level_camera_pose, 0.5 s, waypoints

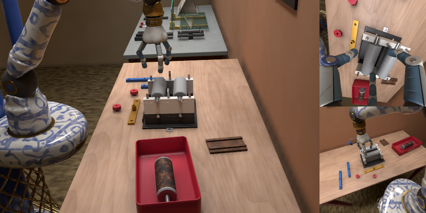R -37 447 1246, 1 100 -1, 96 -1 -28, 80, tips 0 -47 147, 41 24 147, -42 24 147. Base. Camera 627, -3 44 90, 100 6 0
R491612562501600499596499472080t500500500i500500500m500500500 B500500500

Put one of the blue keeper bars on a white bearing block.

R483619592501600500565499424079m501500500
